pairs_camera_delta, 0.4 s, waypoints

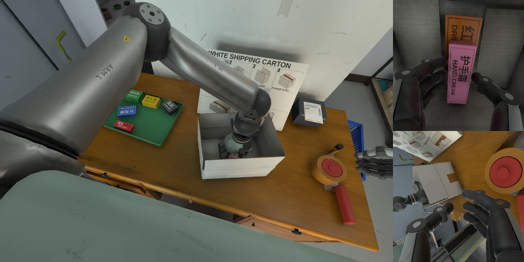R 512 88 526, -68 5 73, 57 66 49, 15, tips 0 -18 145, 23 15 146, 0 15 147, -23 15 146. L 146 98 684, 0 54 84, 100 -4 2, 43, tips 0 31 144, 23 -30 147, 0 -29 146, -23 -29 146. Base. Head 15 57. Camera 695, 0 -54 -84

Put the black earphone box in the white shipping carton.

R: position x=+0 y=+0 z=-1 rotation rx=+0.0 ry=-0.6 rz=-0.2 thumb thumb_x=+0 thumb_y=+0 thumb_z=+0 index index_x=+0 index_y=+0 index_z=+0 middle middle_x=+0 middle_y=+0 middle_z=+0 ring ring_x=+0 ring_y=+0 ring_z=-1 | L: position x=-15 y=-61 z=-67 grip=+18 thumb thumb_x=+0 thumb_y=+11 thumb_z=+0 index index_x=+0 index_y=-10 index_z=+0 middle middle_x=+0 middle_y=-11 middle_z=+0 ring ring_x=+0 ring_y=-11 ring_z=+0 | base forward=+0 left=+0 turn_left=+0.0 | head pan=-0.1 tilt=-0.1
